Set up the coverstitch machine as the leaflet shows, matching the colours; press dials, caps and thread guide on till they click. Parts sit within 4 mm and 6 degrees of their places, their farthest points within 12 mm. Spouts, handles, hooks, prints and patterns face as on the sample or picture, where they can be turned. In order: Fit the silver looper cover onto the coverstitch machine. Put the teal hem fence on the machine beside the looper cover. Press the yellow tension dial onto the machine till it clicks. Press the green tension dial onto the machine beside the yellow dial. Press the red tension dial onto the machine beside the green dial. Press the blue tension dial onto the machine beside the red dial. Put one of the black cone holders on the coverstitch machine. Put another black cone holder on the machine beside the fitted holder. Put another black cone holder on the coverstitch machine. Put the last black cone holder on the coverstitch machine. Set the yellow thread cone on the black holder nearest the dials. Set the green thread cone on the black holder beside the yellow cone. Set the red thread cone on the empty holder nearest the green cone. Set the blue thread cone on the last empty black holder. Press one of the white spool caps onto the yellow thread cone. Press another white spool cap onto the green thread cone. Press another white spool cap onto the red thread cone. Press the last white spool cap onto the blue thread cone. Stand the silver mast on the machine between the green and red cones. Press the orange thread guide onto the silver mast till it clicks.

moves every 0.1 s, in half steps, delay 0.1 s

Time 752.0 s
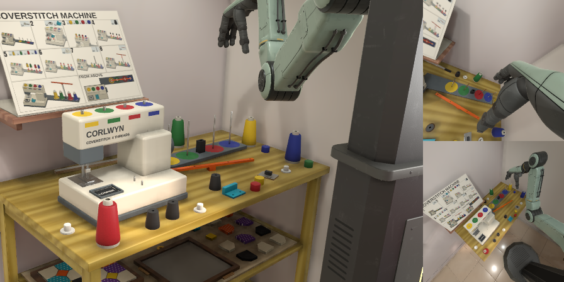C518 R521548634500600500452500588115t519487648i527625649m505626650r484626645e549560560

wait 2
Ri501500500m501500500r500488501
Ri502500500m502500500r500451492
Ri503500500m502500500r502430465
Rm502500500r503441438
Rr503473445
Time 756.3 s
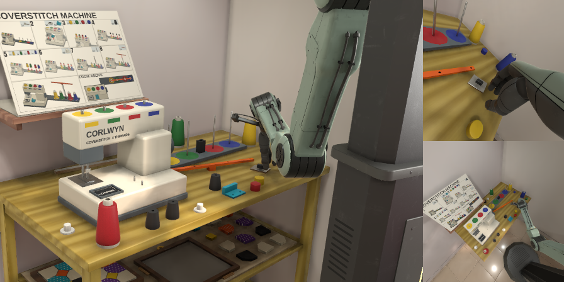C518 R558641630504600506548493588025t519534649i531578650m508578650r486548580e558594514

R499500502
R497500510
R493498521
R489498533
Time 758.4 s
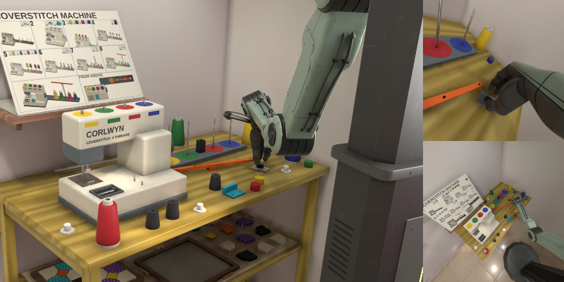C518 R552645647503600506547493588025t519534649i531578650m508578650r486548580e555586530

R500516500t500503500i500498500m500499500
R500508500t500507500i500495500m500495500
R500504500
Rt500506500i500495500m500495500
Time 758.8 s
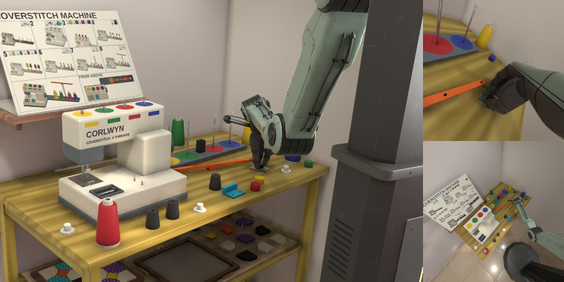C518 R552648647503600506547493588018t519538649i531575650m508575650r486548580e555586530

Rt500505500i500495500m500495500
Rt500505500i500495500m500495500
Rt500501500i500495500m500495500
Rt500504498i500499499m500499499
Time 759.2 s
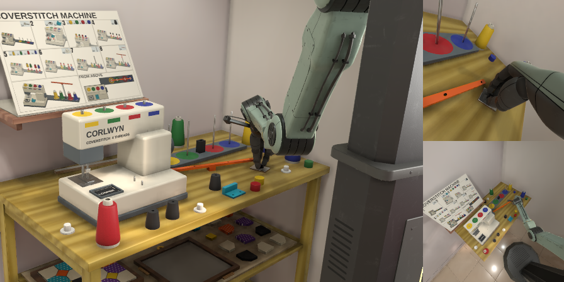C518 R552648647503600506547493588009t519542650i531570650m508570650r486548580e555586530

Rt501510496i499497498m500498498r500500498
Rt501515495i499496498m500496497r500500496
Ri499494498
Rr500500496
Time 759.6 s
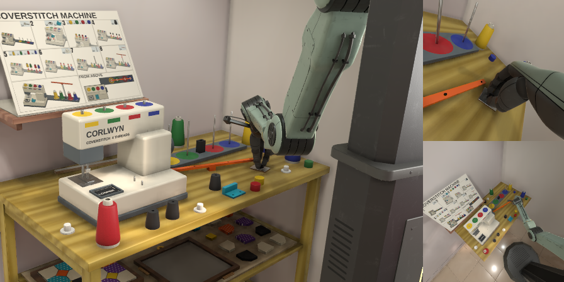C518 R552648647503600506547493588007t520544648i531570650m508570649r486549577e555586530

Rm499495498r500500497
Rr500500497
Rr500501497
hold
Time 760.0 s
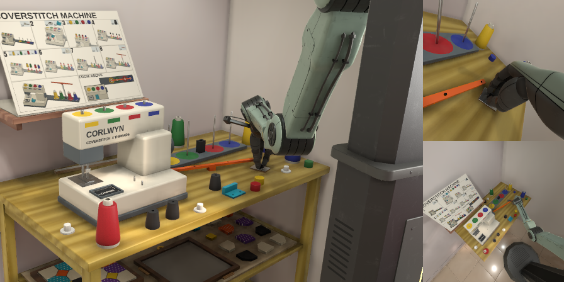C518 R552648647503600506547493588007t520544648i531570650m508570649r487549573e555586530

Rr500501497
R500498500
R500490500r500501497
R500482500500498500500
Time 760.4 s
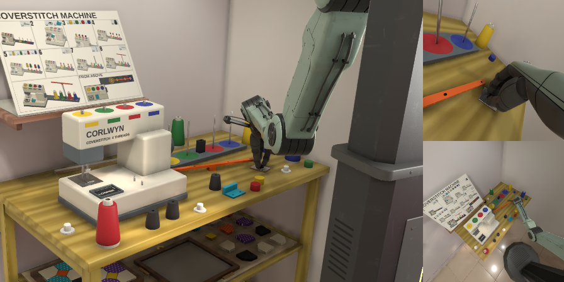C518 R552648647503600506547493588007t520544648i531570650m507570649r486550570e555586530

R499476497
R494474490500498500500r500501499
R478470470500492500500
R463468446500486500500
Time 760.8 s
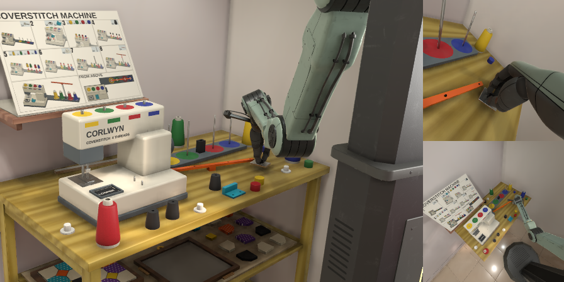C518 R551642645503600507545493589007t519544648i531570650m507570649r486551568e555587528

R454468429500482500500
R447472421500478500500
R443476417500478500500
R440478417497478501500
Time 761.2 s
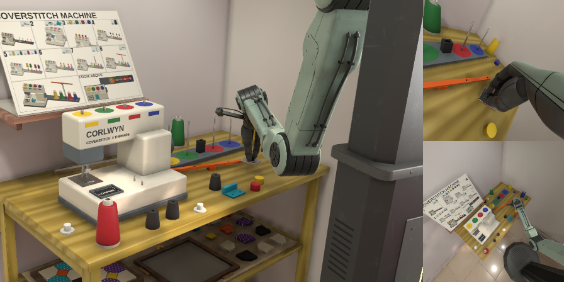C518 R540635629502600508531492595007t519544648i531570650m507570649r486551567e555593514

R439480419497476501500
R439480419500476500500
R438480421500476500500
R436480422497476501500
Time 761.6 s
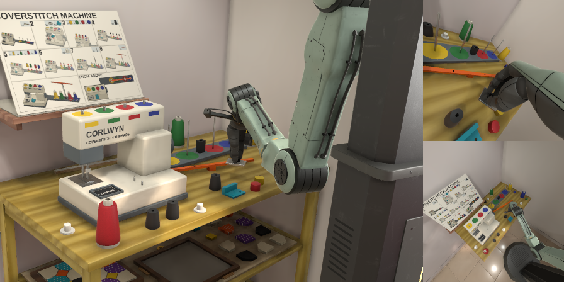C518 R527631611501600509514491599007t519544648i531570650m507570649r486551567e556597500

R434480421497478501500
R434480421497478501500
R434482421499476502500
R436484422499476502500
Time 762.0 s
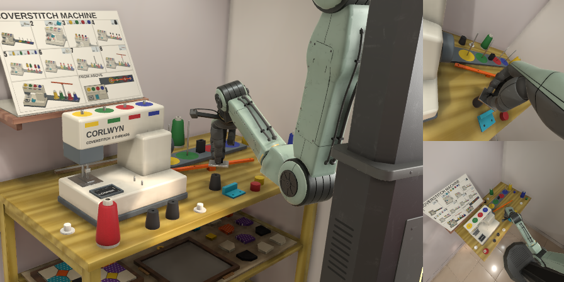C518 R512626593500600508497492600007t520544648i531570650m507570649r486551567e559599489

R437486420497476501500
R437488420498476499500
R434490421500476500500
R433492418499476502500
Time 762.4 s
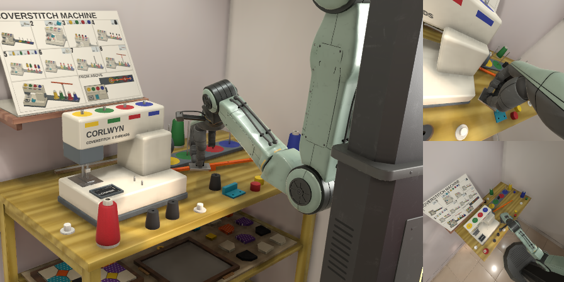C518 R498623576499600509479491597007t520544648i531570650m507570649r486551567e562599483

R432494420499476502500
R429494425499476502500
R424496431497476501500
R418498437497476501500
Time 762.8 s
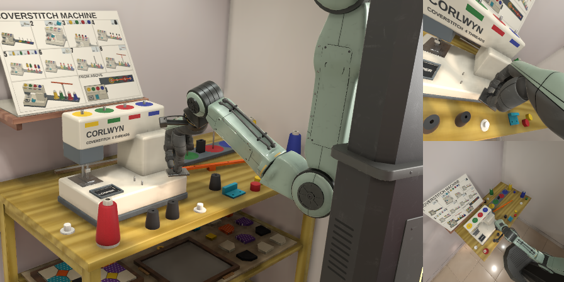C518 R483621558497600509461491592007t520544648i531570650m507570649r486551567e564599480

R412500445497476501500
R407500454497476501500
R403502461497474501500
R403504465499474502500
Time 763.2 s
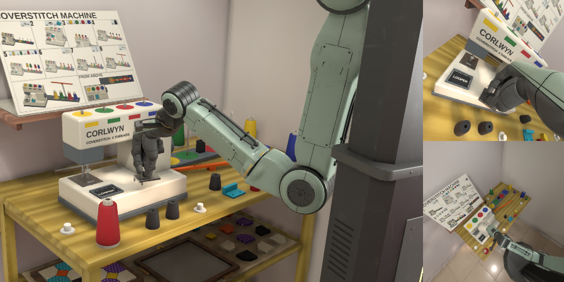C518 R460622546496600507443492582007t520544648i531570650m507570649r486551567e555599485

R415506472499478502500
R429506480497482501500
R449506486497484501500t501511497i498493498m500494498
R466506491499490502500
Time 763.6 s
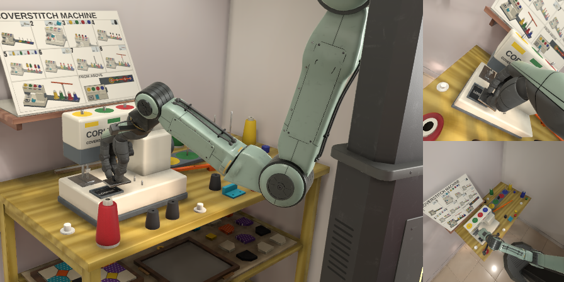C518 R445623541496600505432493573007t520544648i531570650m508570650r486551567e546597488

R481504494499494502500
R489500496499496502500
R494500499
R496500500
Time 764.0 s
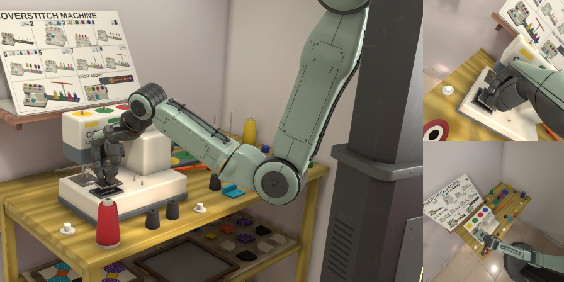C518 R442624540495600505429493571007t519543649i530570650m508569650r486551567e544597488

hold
hold
hold
R498506499502494501500
R496514498502490501500
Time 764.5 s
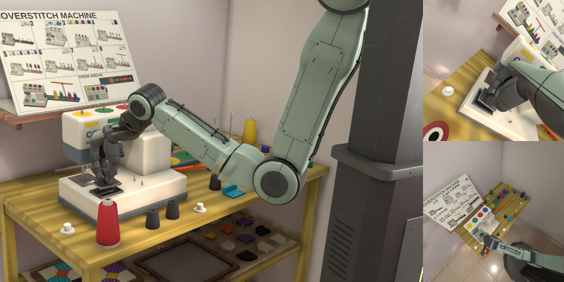C518 R441624540495600505429493571007t519543649i530570650m508569650r486551567e544597488

R499516497500492500500
R498512499500494500500
R500510500
R500508500
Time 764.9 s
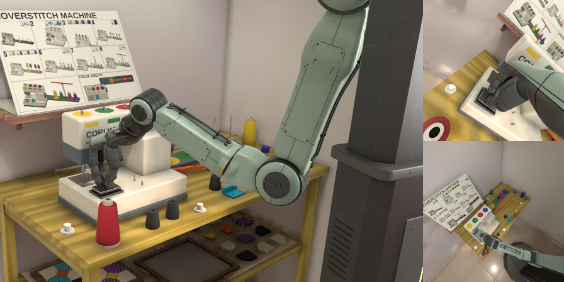C518 R441627539495600505425492566007t519543649i530570650m508569650r486551567e545597488

R500508500
R500508500
hold
R500502500
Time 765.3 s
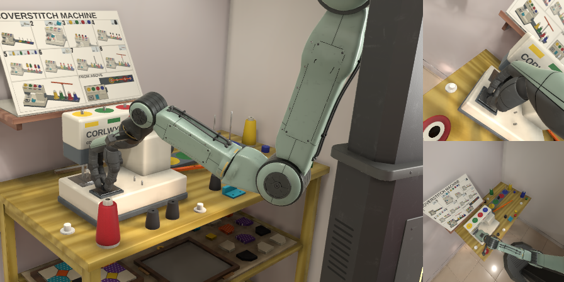C518 R440629539495600505425492566007t519543649i530570650m508569650r486551567e546597488

hold
hold
Rt500509497i500495498m500496498
Rt500503499i500498499m500499499
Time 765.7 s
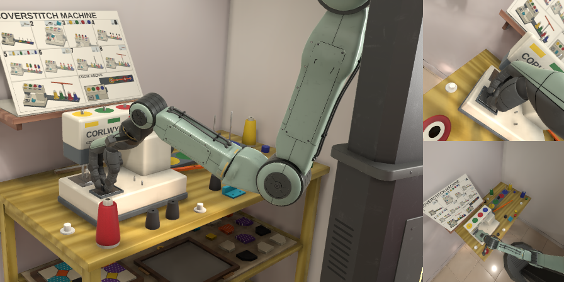C518 R440629539494600505425492566007t519543649i530570650m508569650r486551567e546597488

Rt500499500i500501500m500501500
hold
Rt500499500i499501500m500501500
Ri500501500m500501500
Rt500497500i500503500m500503500
Rt500494500i500505500m500505500r500499503
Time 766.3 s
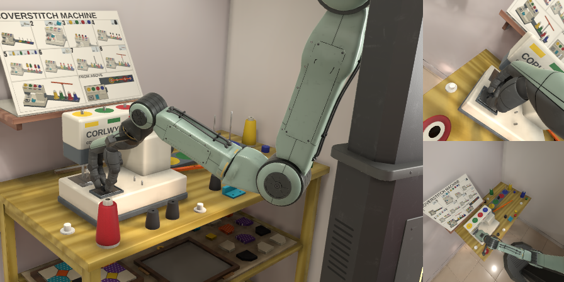C518 R440629539494600505425492566012t519541649i530572650m508571650r486551567e546597488

Rt500495500i500504500r500499506
Rr500499507
Rr500499507
Ri501500500r500499506
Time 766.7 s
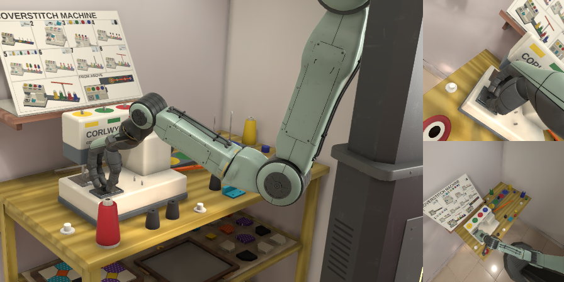C518 R440629539494600505425492566021t519536649i530576650m508576650r486550573e546597488

Rr500499504
Rr500499503
R500498500
R500490500
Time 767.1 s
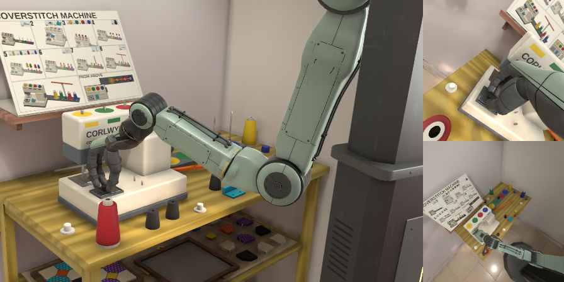C518 R440629539494600505425492566021t519536649i531576650m508576650r487549579e546597488

R503480499
R504474500
R511476504t500499500i500502500m500502500
R540484510502500501500t500496500i500504500m500504500
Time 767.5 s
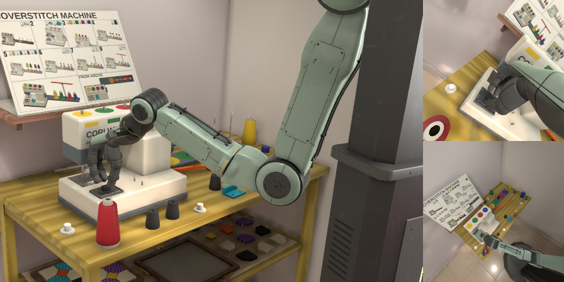C518 R441625539494600505425492566021t519536649i531576650m508576650r487548580e545597488

R569492519505498503500
R589498526504498505500
R596502529504500505500
R594506536505500503500
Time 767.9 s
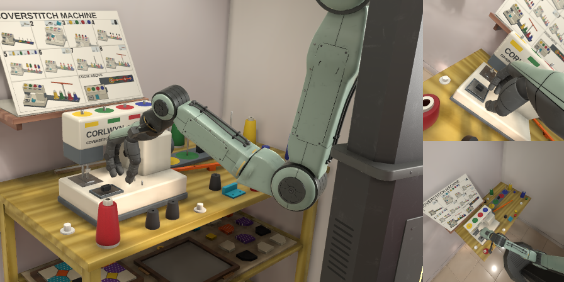C518 R457623544491599508425488565029t519532649i531580650m508580650r487548580e560599482

R592506541505498503500
R590504549505498503500
R587504554505500503500
R584504559505500503500
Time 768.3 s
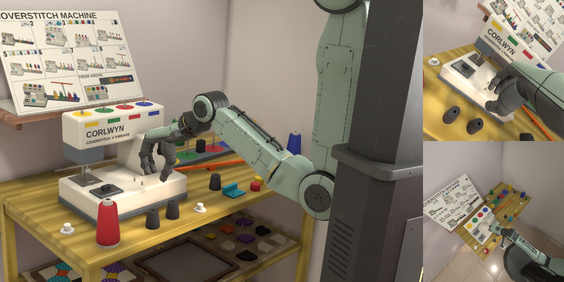C518 R477624554488599512424483563029t519532649i531580650m508580650r487548580e569599474

R580508562504500502500
R577512563504502502500
R577518563505502503500
R579526559505502503500
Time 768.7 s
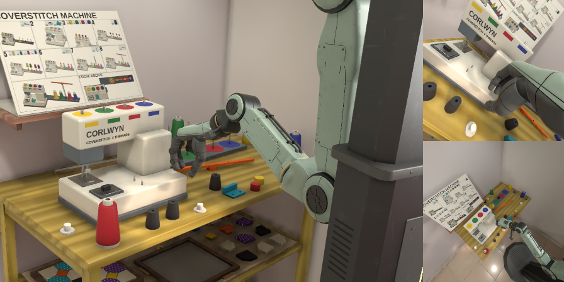C518 R495626568485598514425479563029t519532649i531580650m508580650r487548580e568599471

R579532555506502501500
R578538554506502501500
R576540553504502502500
R564536546504502502500
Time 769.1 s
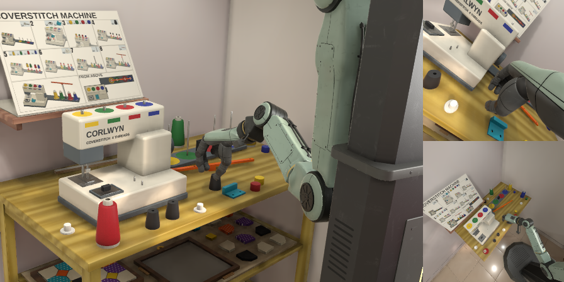C518 R511632579483597518426475563029t519532649i531580650m508580650r487548580e566599471

R550530538504502500500
R538522527
R525514521503502499500
R514508512
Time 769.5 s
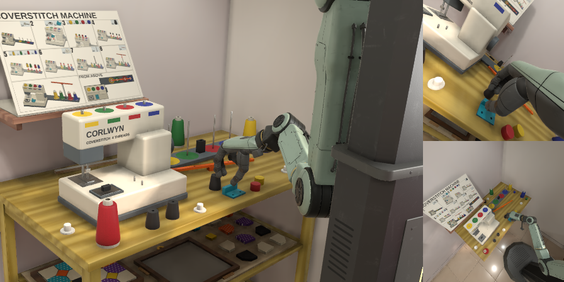C518 R523639588481596520427473563029t519532649i531580650m508580650r487548580e564599476

R508506507
hold
R502500501
R500500500
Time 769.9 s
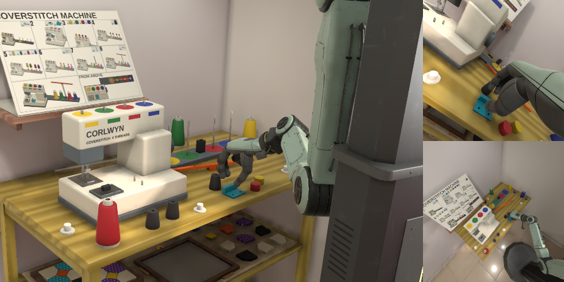C518 R525640590481596521428472563029t519532649i531580650m508580650r487548580e564599477

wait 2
R502508501
R502518501
R500524500
R500524500500502500500
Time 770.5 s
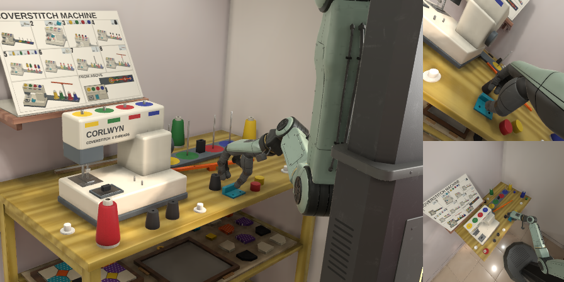C518 R525642590482596521427472563029t519532649i531580650m508580650r487548580e564599477

R500522500
R500516500
R500510500
R501510498498500499500t500502500i500498500m500498500
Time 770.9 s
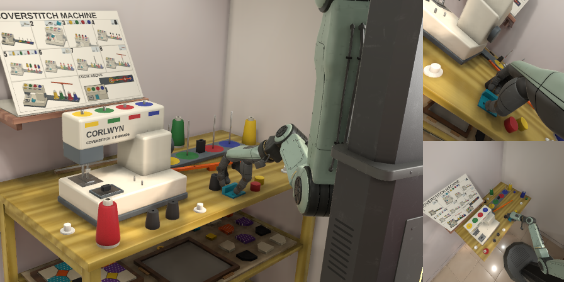C518 R525647590482596521428472564028t519533649i531580650m508580650r487548580e564599477

R501508498494500494500t500505500i500495500m500495500
R501508498490500490500i500499500m501500500
R503506499487500486500t500504500m500501500
R505506496486500483500t500503500
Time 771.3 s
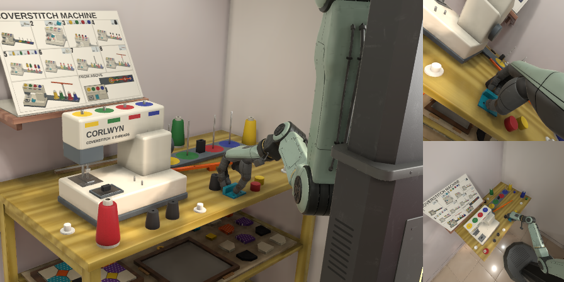C518 R525647590485597518427477565022t519537648i531578650m508578650r487548580e564599478

R503506495485500485500t500503500
R503506495487502486500t500503500
Rt500503500
Rt500503500
